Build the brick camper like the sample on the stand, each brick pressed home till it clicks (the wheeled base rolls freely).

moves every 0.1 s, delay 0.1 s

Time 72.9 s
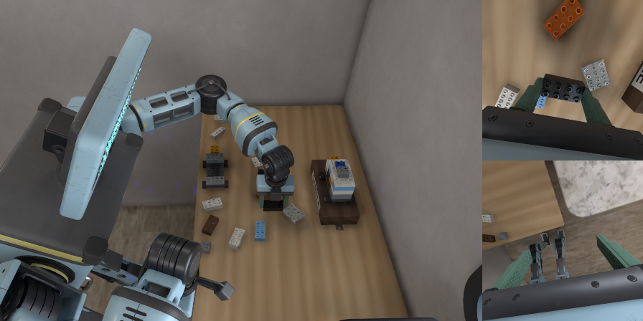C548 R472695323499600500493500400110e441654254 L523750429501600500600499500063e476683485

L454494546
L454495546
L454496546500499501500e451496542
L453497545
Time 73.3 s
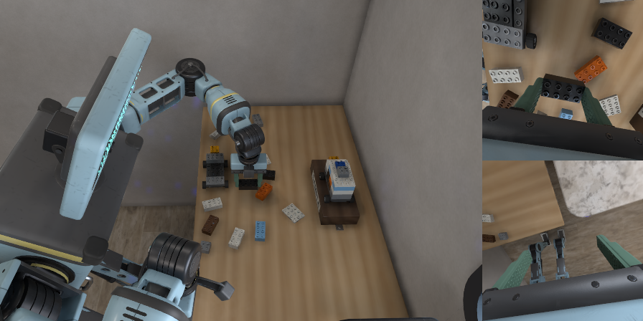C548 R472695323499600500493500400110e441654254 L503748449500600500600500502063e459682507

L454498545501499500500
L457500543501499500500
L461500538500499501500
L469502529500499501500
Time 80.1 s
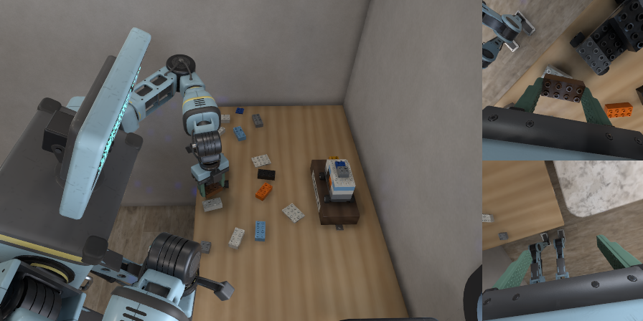C548 R472695323499600500493500400110e441654254 L476748444500600499585500553063e450682514

L502496545501527500500
L502498541501526500500
L502501531500522500500
L501504521500517500500
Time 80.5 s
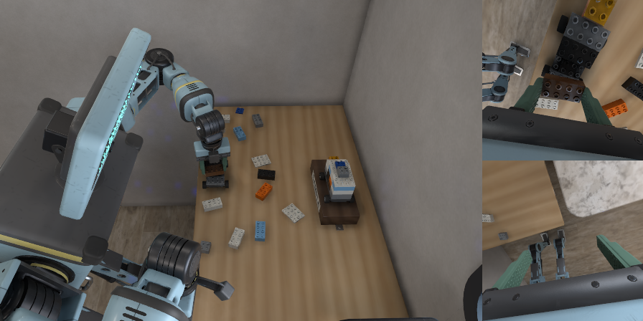C548 R472695323499600500493500400110e441654254 L477747463500600500599500517063e431682523

L501503510500510500500
hold
L500500500
hold
L500501500
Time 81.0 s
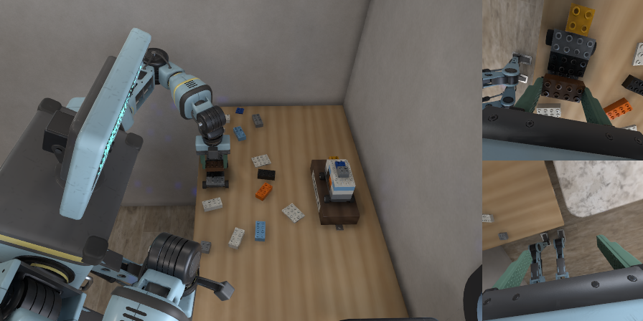C548 R472695323499600500493500400110e441654254 L477748467500600500600500504063e426683524

L501507499
L501514499
L500514501
L500510502
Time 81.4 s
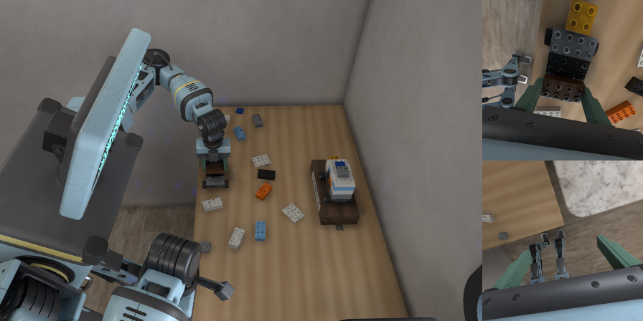C548 R472695323499600500493500400110e441654254 L477752466500600500600500504063e427683524

L500507502
L500505501
L500506500
L500508500
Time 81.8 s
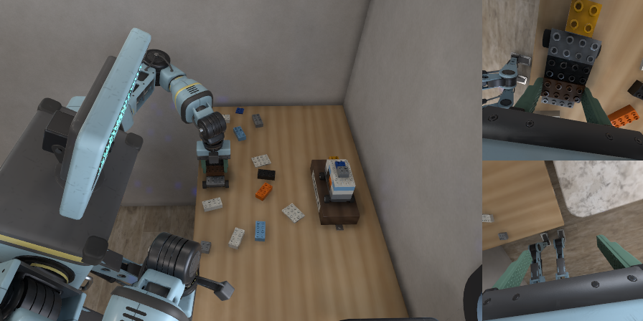C548 R472695323499600500493500400110e441654254 L477754467500600500600500504063e427684524

L499511500500500501500
L499512500
hold
L499513502
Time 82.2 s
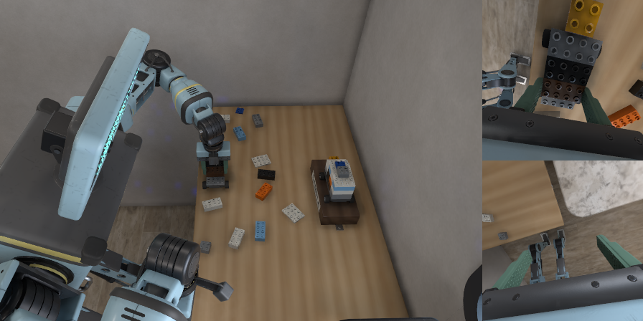C548 R472695323500600500493500400110e441654254 L477755466501600500600499504063e427684524

hold
hold
hold
L499507502
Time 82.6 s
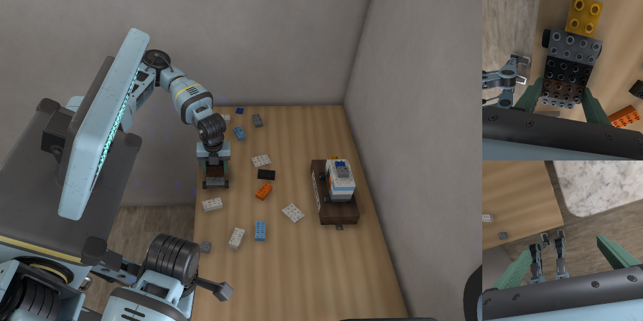C548 R472695323500600500493500400110e441654254 L477755467500600500600500504063e427684524

L500502502500500501514
L500501501
L500500500500500500500
hold
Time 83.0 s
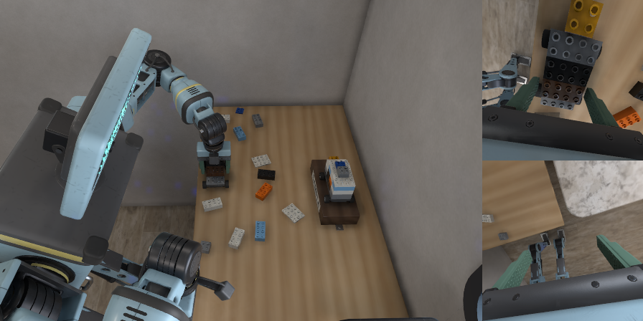C548 R472695323499600500493500400110e441654254 L477755467500600500600500504077e427684524

L500498500
L500490500
L501480502500499500500
L505472509500490500500
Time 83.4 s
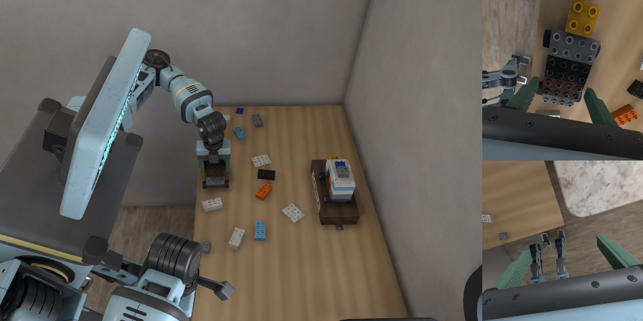C548 R472695323499600500493500400110e441654254 L477752467500600500600500505077e427684524

L510470519500479500500
L516477532500474500500
L522487542500473501500
L524495547500473501500
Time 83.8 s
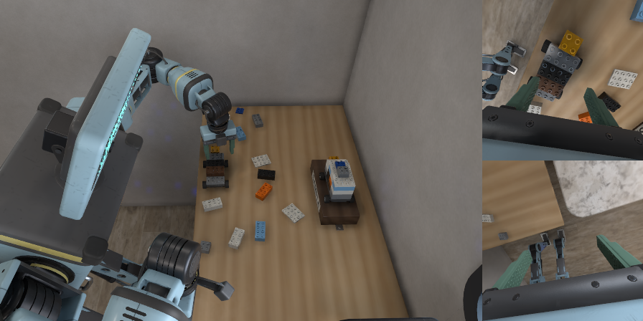C548 R472695323500600500493500400110e441654254 L482741478500600500594500535077e422682525

L525500547500473500500
L524503547500473500500
L525506547500472500500
L525508547501472500500
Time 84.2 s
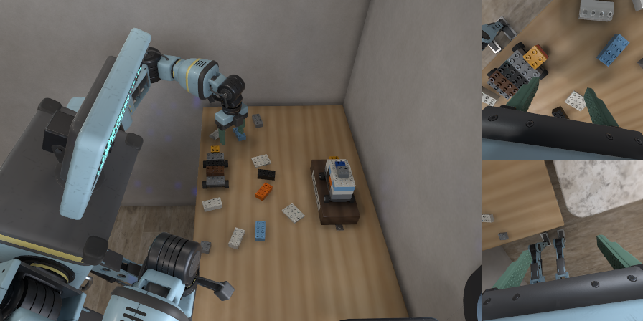C548 R472695323500600500493500400110e441654254 L493741499499600499572501570077e421682526

Re500500500 L525510547501473499500e512497497
L525511546501473499500
L525511546501473500503
L524515546500473500500
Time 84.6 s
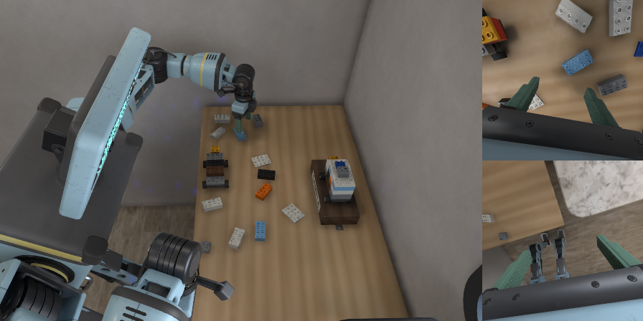C548 R472695323500600500493500400110e441654254 L504745519500600500537500593077e426682524

L525516545500473499500
L523516542501473500500
L521516537501474500500
L516515527501478500500
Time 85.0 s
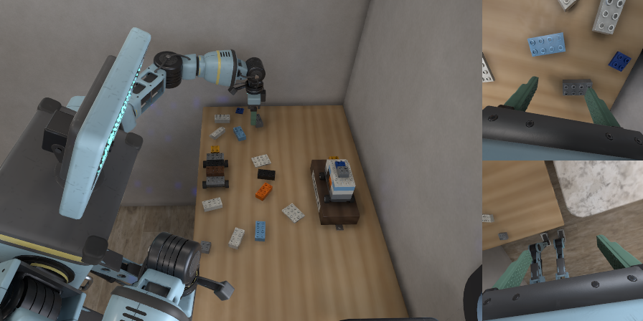C548 R472695323500600500493500400110e441654254 L513752539499600499497501600080e438683520

L511513518501483500500
L506508509501490499500
hold
hold
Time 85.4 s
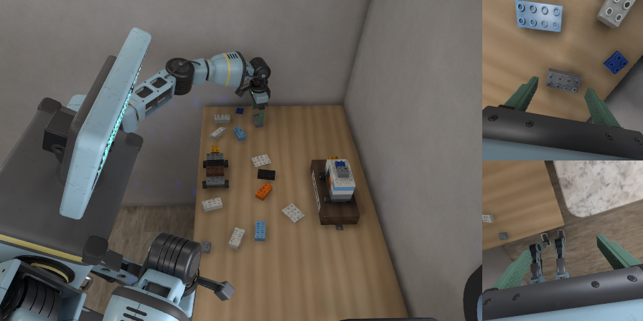C548 R472695323499600500493500400110e441654254 L517756546500600500475500597080e448686515

hold
L500508500500501500500
L501515501
L501519501
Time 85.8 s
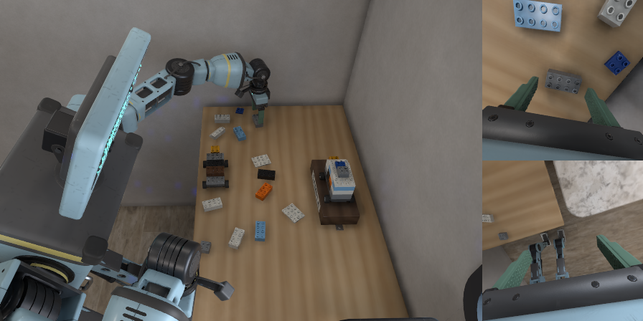C548 R472695323499600500493500400110e441654254 L517759546500600500476500597080e447687515

L501517500
L500512500
L500506500500500500460
L500502500500500500460
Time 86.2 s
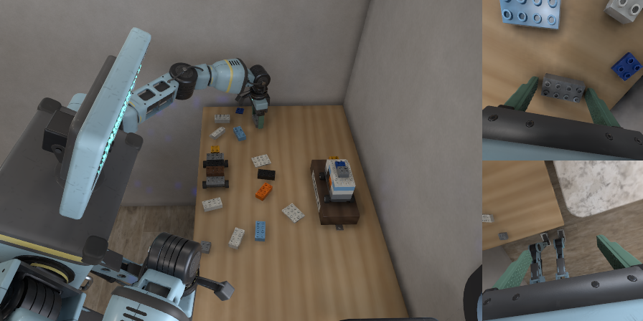C548 R472695323499600500493500400110e441654254 L517765546500600500476500597080e450690513

L500500500500500500460
L500500500500500500460
L500499500500500500490
L500492500500500500490
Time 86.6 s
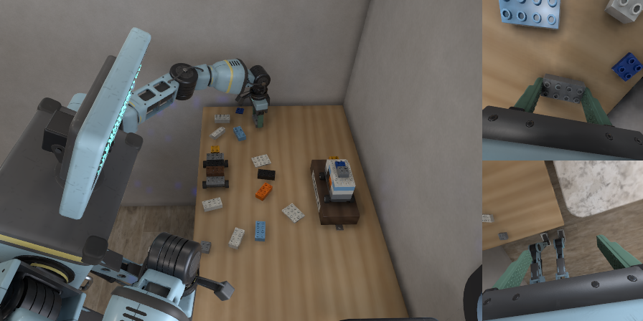C548 R472695323499600500493500400110e441654254 L517765546500600500476500597063e450690513

L499484498500502500490e494487504
L494475489500511500500e484482512
L489470479500520500500
L483474469500524500500
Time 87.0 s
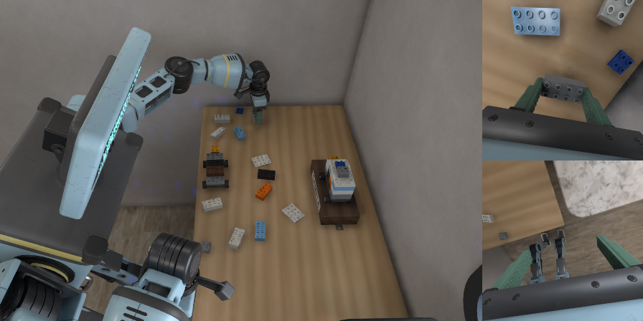C548 R472696323499600500493500400110e441654254 L516757542500600500487500599063e446686516

L480479461500525500500
L478484455500526501500
L477487452500526501500
L476490451500527501500
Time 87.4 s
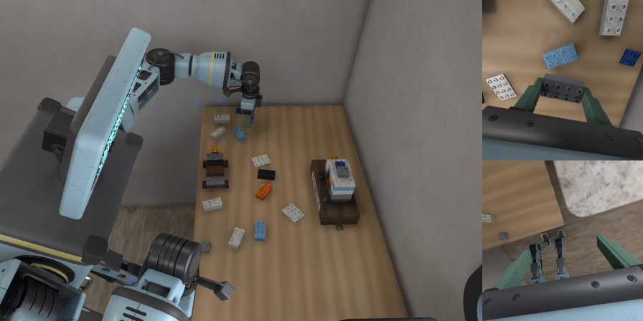C548 R472695323499600500493500400110e441654254 L507748525500600501525499597063e432682522

L476492450499527501500
L476493450499527501500
L476495450499528500500
L475497449500528500500
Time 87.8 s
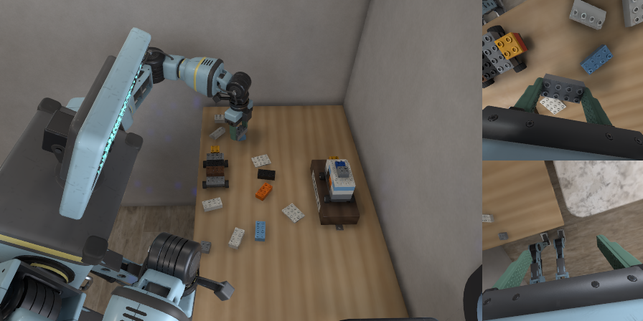C548 R472695323499600500493500400110e441654254 L497744503500600501562499579063e424682525

L475498449500527501500
L476499449499527501500
L476501450499527501500
L477503452500527501500e515497497
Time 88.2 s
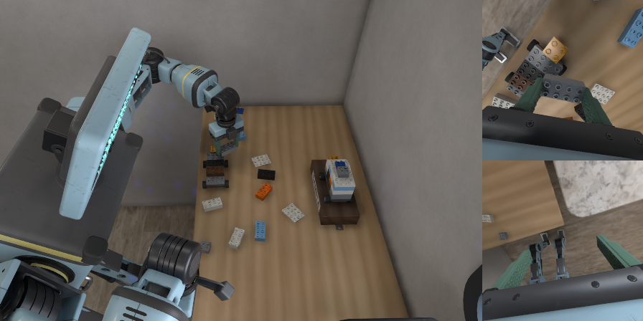C548 R472695323499600500493500400110e441654254 L486743481501600500588499547063e423682525

L479505455500527501500e518496496
L484507465499524500500
L489510477499519500500
L494508488500512500500
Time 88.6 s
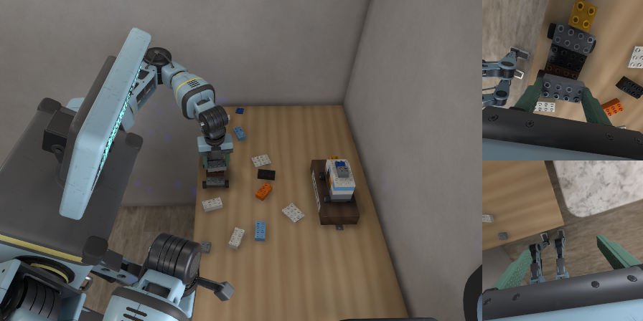C548 R472696323499600500493500400110e441654254 L478746464500600500599500511063e429682523

hold
L500500499
L500500500
hold
L500502496
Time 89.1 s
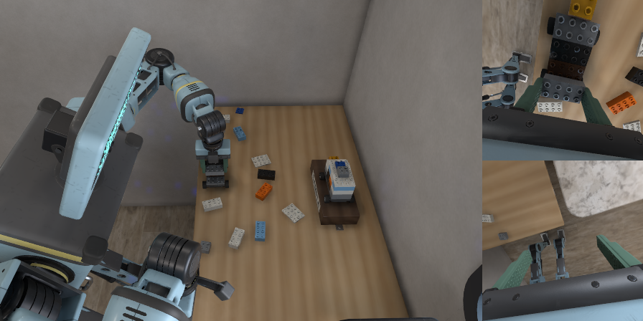C548 R472695323499600500493500400110e441654254 L477747462500600500600500504063e431682523

L501504490
L501508490
L500512496
L500512500
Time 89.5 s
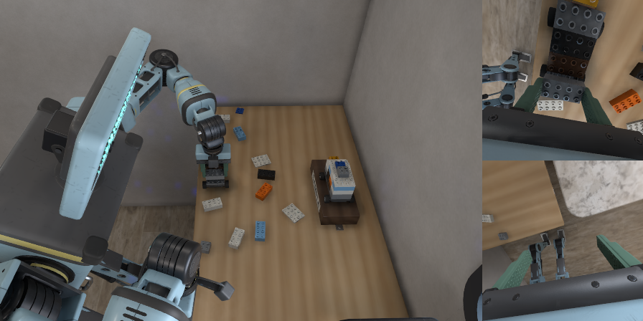C548 R472695323499600500493500400110e441654254 L477750458500600500600500504063e434682521

L500510502
L500508502
L500506502
L500506501
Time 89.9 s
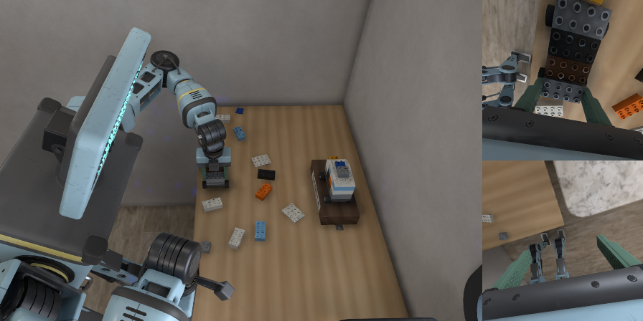C548 R472695323499600500493500400110e441654254 L477754459500600500600500504063e435684521

L500508500
L500512500500500501500
L499516501
L499515501
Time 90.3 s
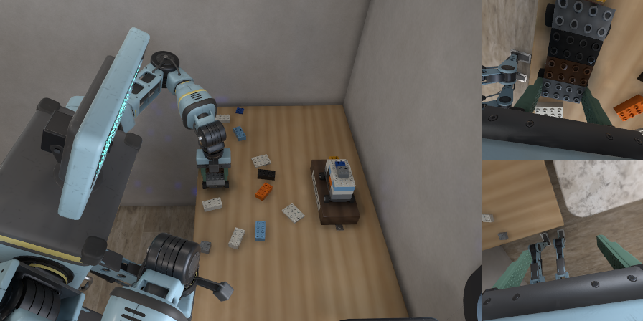C548 R472695323500600500493500400110e441654254 L477755459500600500600500504063e435684521

L499515502
hold
hold
hold
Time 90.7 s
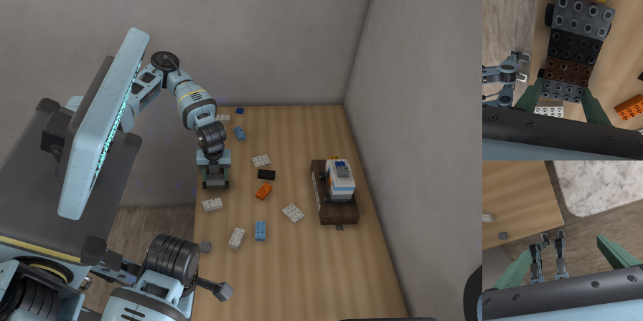C548 R472695323500600500493500400110e441654254 L477755458500600500600500504063e435684521

L499508503
L500502503500500500514
L500501502
hold
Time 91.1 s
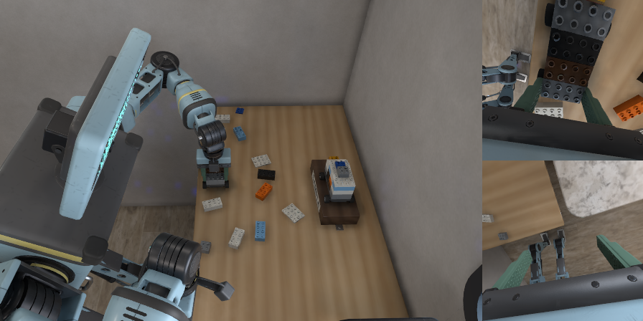C548 R472695323499600500493500400110e441654254 L477756459500600500600500504071e434684521

hold
L500497500
L500489500
L501480497500498500500
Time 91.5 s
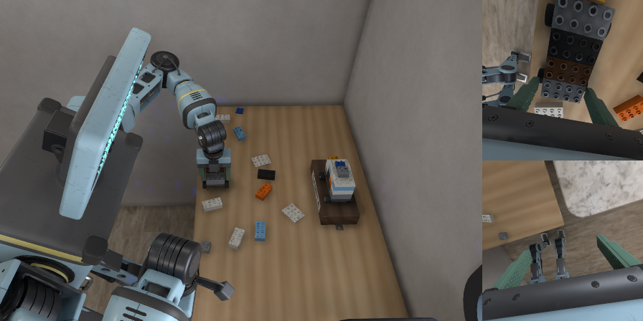C548 R472695323499600500493500400110e441654254 L477755459500600500600500504077e434684521

L506479483500489500500e517490493
L511485468501479500500
L515493457501474500500
L517500452500472500500
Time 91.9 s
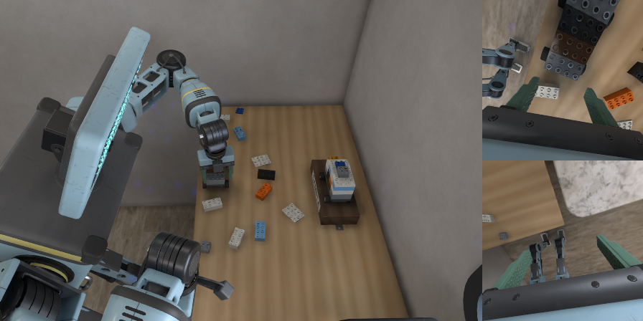C548 R472695323500600500493500400110e441653254 L481747450500600500597500525077e442681518

L518504450500472500500e549500463
L518506449500472500503e546498460
L517508449500472500500
L517509451500472500500
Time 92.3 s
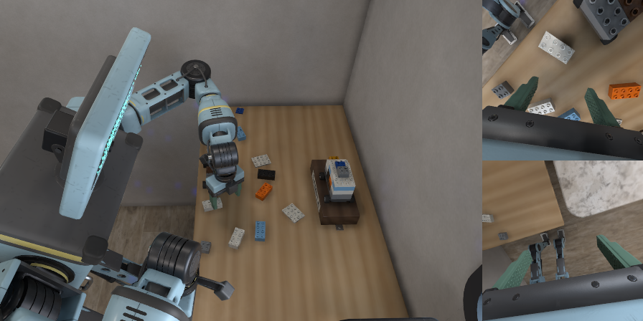C548 R472696323499600500493500400110e441654254 L489749428500600501578500563080e463680502

L516510454499472499500
L514512459499473499500
L511513469500477500500
L507512480500482500500
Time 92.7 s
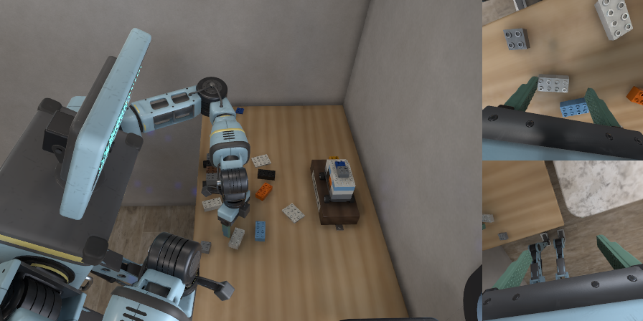C548 R472695323499600500493500400110e441654254 L495754409500600500547500588080e477684484

L503507491500490499500
L501502498
hold
L500500501499500500500
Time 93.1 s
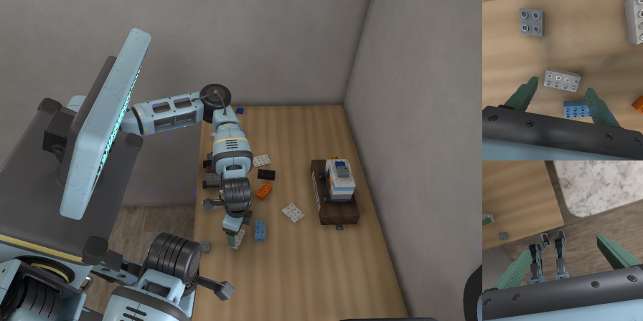C548 R472695323499600500493500400110e441654254 L497757405500600500535499594080e480686479

L500500500
L500501500
L500507499
L500513499
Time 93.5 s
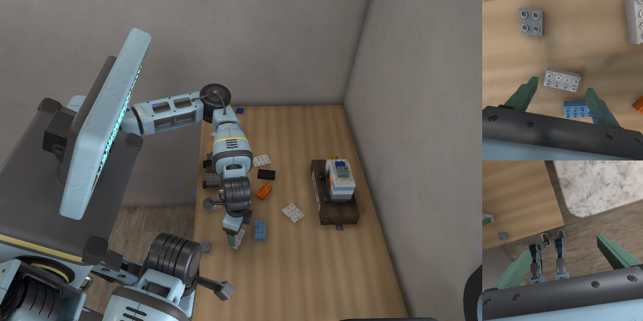C548 R472695323499600500493500400110e441654254 L497757405500600500535500594080e479687479

L499517500
L499517500e501505496
L500512500
L500506500500501500460
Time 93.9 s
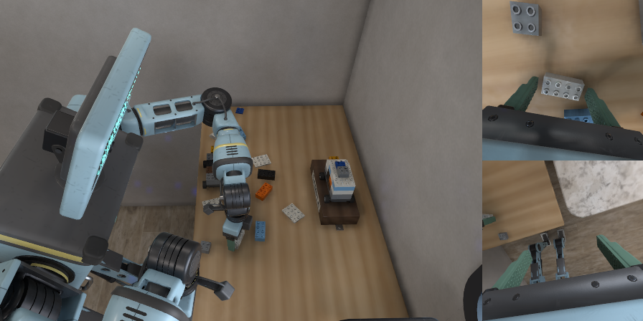C548 R472695323500600500493500400110e441654254 L496764405500600500535500594080e480689478

L500503500500501500460
L500501500500500500460
L500500500500500500460
L500498500500500500490
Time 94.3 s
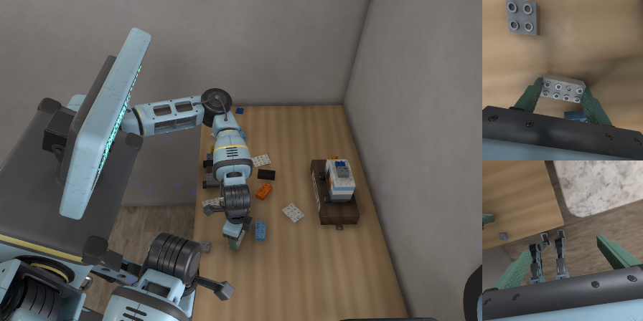C548 R472695323499600500493500400110e441654254 L496765405500600500535500594063e480690478

L500492500500500500490
L499484502500501500490
L496475516500509500500
L492469533500518500500
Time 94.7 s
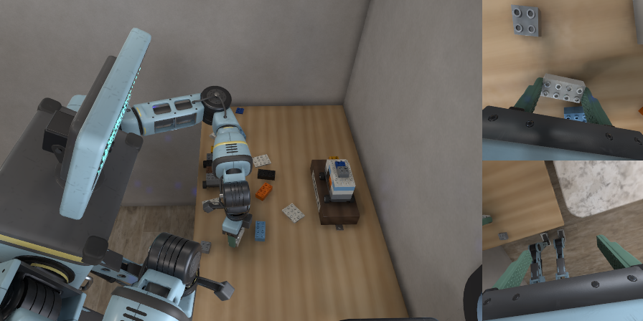C548 R472695323499600500493500400110e441654254 L496760406500600500538500593063e479688479

L488472547500522501500
L486478556500523501500
L485483559500524500500e458489551
L484486561500524500500e451491549
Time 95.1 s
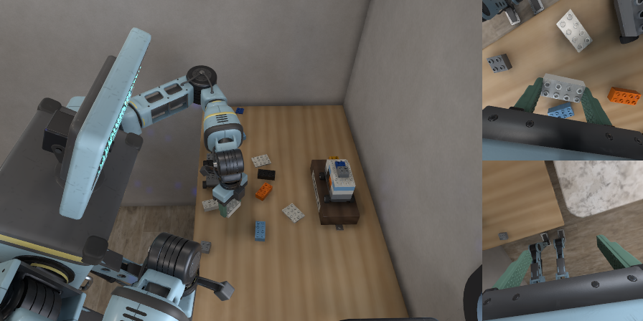C548 R472695323499600500493500400110e441654254 L491749427500600499566500575063e468682497

L484489561501523501500e448495544
L484491561501523500500
L484494562500524500500
L485495561500524500500
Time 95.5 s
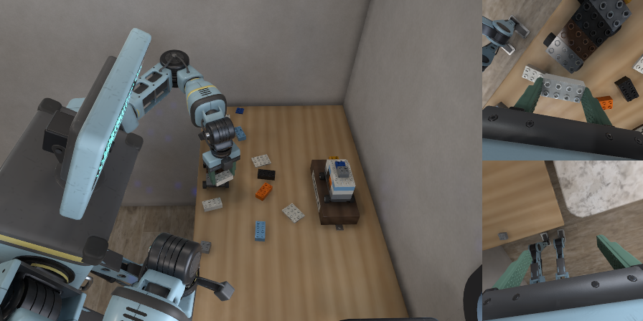C548 R472696323499600500493500400110e441654254 L484744454500600500588500548063e445680516

L486498558500523501500
L487502552500523500500
L490507539501520500500
L493509525501515500500
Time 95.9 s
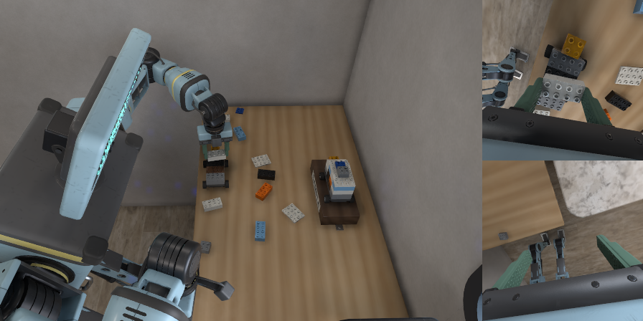C548 R472695323499600500493500400110e441654254 L477744478500600499599500515063e419683526

L498506512501509500500
L500502504500503500500
hold
hold
